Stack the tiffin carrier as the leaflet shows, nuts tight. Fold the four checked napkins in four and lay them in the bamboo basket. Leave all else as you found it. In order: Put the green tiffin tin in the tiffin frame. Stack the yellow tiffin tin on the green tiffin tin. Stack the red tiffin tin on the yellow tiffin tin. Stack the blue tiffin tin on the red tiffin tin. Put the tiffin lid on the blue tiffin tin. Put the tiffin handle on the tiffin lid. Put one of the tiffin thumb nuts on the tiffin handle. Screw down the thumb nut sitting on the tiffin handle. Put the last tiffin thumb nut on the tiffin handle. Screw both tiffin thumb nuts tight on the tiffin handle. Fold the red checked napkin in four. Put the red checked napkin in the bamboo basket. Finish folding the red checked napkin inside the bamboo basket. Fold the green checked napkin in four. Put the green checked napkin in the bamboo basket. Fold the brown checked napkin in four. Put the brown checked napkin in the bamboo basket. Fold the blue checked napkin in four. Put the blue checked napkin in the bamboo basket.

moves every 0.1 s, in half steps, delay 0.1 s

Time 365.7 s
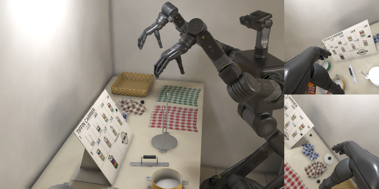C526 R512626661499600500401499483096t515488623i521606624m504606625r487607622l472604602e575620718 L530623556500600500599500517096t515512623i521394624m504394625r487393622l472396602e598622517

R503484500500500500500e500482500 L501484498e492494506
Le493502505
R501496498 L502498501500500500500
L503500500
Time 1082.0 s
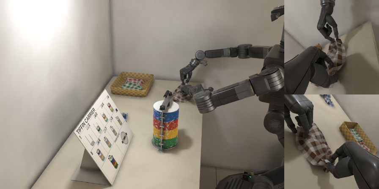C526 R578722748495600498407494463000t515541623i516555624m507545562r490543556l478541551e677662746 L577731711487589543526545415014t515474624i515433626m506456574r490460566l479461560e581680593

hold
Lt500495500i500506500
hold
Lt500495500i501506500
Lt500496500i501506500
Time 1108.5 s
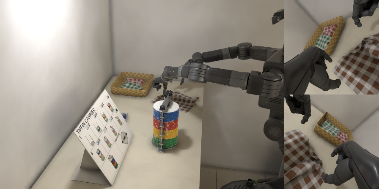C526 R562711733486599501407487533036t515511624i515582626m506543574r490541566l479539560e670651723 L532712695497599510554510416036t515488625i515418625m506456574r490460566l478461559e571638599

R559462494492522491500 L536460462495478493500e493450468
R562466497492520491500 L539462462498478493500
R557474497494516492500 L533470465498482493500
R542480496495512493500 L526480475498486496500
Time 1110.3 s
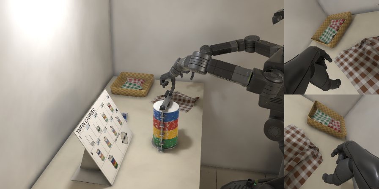C526 R577705731494600497415497553033t515514625i515579626m506543574r490541566l479539560e678645728 L541703686501600506569504428036t515488625i515418625m506456574r490460566l478461559e570626592

R478546477498520496500t500504500i500495500
R478552477497522497500t500504500
R482554480498522499500i500495499m500500499l500500499e461524476
R489554488498522499500t500501500i500499500m500501500
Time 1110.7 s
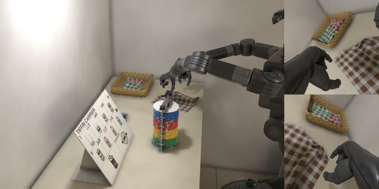C526 R572715727496600496423499564025t515518625i515574626m506543574r490541566l479539560e671649724 L541703686501600506569504428036t515488625i515418625m506456574r490460566l478461559e570626592

R492556491500520497500t500501500m500501500
R497558495m500500501
R500556497500504500500
R503546500l500500501
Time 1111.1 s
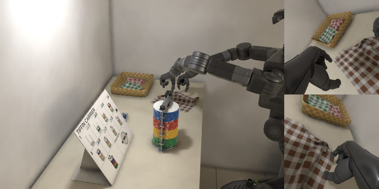C526 R571727726497600496429501571025t515519625i515575626m506544575r490541566l479539559e666656720 L541703686501600506569504428036t515488625i515418625m506456574r490460566l478461559e570626592

R503532500 L503498500
R503516497
R503508497
R501506498
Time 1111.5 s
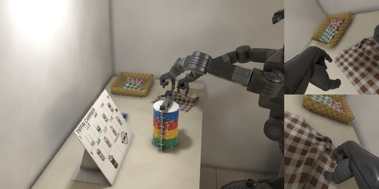C526 R571731726497600496429501571025t515519625i515575626m506543575r490541566l479539560e666658719 L541703686501600506569504428036t515488625i515418625m506456574r490460566l478461559e570626592

R501508498
R501508498
R501506498
R503504500
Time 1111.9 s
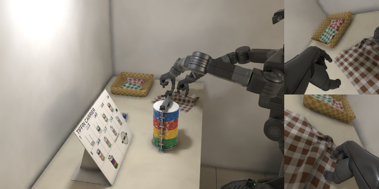C526 R571733726497600496429501571025t515519625i515575626m506543575r490541566l479539560e666660719 L541703686501600506569504428036t515488625i515418625m506456574r490460566l478461559e570626592

R501502498
hold
hold
R503500503
R504500508500496500500e499494502
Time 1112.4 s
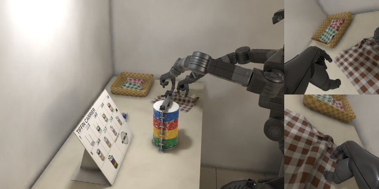C526 R571734726496600496429500571025t515519625i515574626m506543575r490541566l479539560e666660718 L541703686501600506569504428036t515488625i515418625m506456574r490460566l478461559e570626592

R506500515500494500500
R508500519500492500500
R508500519500490500500i499501500
R506500518500490500500t499500500
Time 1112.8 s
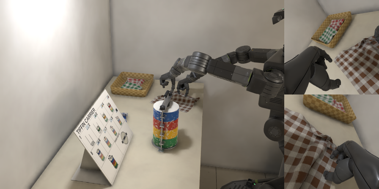C526 R572734730496600496426500567024t516519625i515574626m506543575r490541566l479539560e667659720 L541703686501600506569504428036t515488625i515418625m506456574r490460566l478461559e570627592

R506500518501490498500
R508500519501490498500
R508500519500490500500
R508500519500490500500
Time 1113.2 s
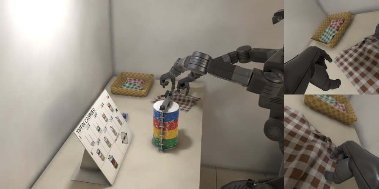C526 R573734733497600496421500562024t515519625i515574625m506543575r490541566l479539560e669659721 L541703686501600506569504428036t515488625i515418625m506456574r490460566l478461559e570626592

R506500518500490500500i499501499
R506500518500492500500
R506500518500492500500
R506500518500490500500i500500501
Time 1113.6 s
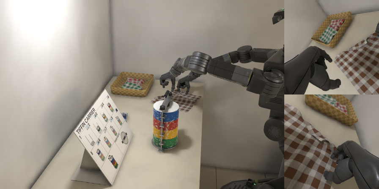C526 R574734737497600495418501557025t515519625i514575625m506543575r490541566l479539560e670659721 L541703686501600506569504428036t515488625i515418625m506456574r490460566l478461559e570626592

R506500518500490500500
R506500518502490501500
R506500515500492500500
R504500511500494500500
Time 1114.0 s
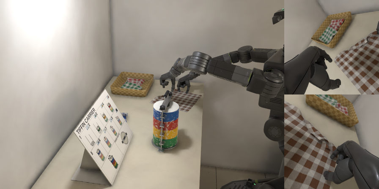C526 R574734740497600495414500551025t515519625i515574626m506543575r490541566l479539560e671660722 L541703686501600506569504428036t515488625i515418625m506456574r490460566l478461559e570626592

R503500505i501500500
hold
hold
hold
Ri499501500 L506506502500496500500t499496500i500505500
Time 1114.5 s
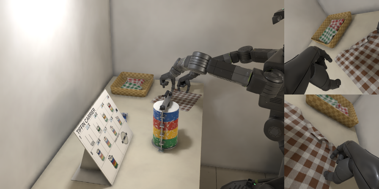C526 R574734741497600495414500550024t515519625i516574626m506543575r490541566l479539560e671660722 L541703686501600506569504428036t515488625i515418625m506456574r490460566l478461559e570626592

L511518506498492499500e503518515
L517532511498488499500t500496500i500505500e502534517
Rt501500500 L517540514498486499500t500496500i500504500e505534525
L517544514498484499500t501500500i500501500
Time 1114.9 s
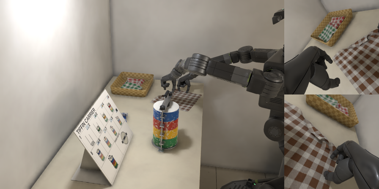C526 R574734741497600495414500550025t515519625i515574625m506543575r490541566l479539560e671660722 L544709688502600506574503433029t515484625i515424625m506456574r490460566l478461559e570631596

L514546511498484499500t500496499i500505499m500500499r500500499l501500499
R503494497 L514544509500484500500t500499500i500501500m499500500r500500501l501500500
R501490498 L511546506500484500500t500497500i500503500m500500499r501500500e508540522
R500484497500498500500 L507546504500486500500t500493499i501507499m500500498r500500498l500499499e504552514
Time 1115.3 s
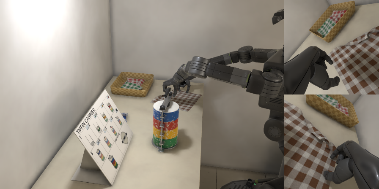C526 R575733741498600495414501550025t515519625i515575626m506543575r490541566l479539560e671660722 L546718690502600505581502442025t515481624i515426625m506456574r490460566l479461559e572637601

R498484499i500499500 L504546501498490499500t500499500i500499500m500500501r500499500l500500501e504558508
R496486499500494500500 L501548498i500498500m500500501r500500501l500500501e503558503
R493490502500494500500t499500500 L501546498
R492494501500494500500 L503538497
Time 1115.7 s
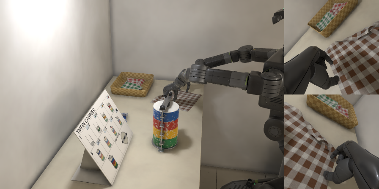C526 R574731742498600495412501548024t515519625i515574626m506543575r490541566l479539560e671659722 L546728691502600504584500445023t515480624i515426625m506456574r490460566l479461560e572647602

R494496501500496500500 L501524498t500501500
L500512497
hold
hold
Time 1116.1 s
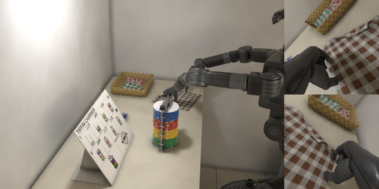C526 R573731742498600495411501546024t515519625i515574626m506543575r490541566l479539560e670659721 L546731691502600504584501445024t515481624i515426625m506456574r490460566l479461560e573650603

hold
hold
R501498498
hold
hold
R501498498
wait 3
R501500496 L500500497
R501502496 L498502499
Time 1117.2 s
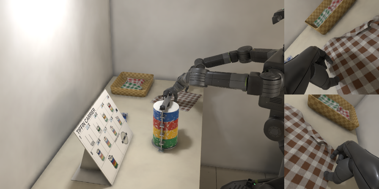C526 R573731742498600495411501546024t515519625i515574626m506543575r490541566l479539560e670659721 L546731691502600504584501445024t515481624i515426625m506456574r490460566l479461560e573650603

R504506495 L500506500
R505506497 L502506501
R505508497 L503508500
R503508497 L501506498
